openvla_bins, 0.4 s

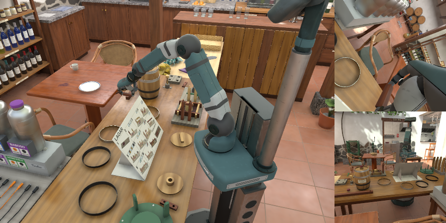R -234 -104 1427, 10 56 82, -96 -16 22, 32, tips 15 14 124, 15 77 125, 7 44 63. Base. Camera 1049, 0 -82 -57

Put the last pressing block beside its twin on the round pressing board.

128 129 127 128 128 128 45 128 128 128 128 128 128 128 128 128 80 126 146
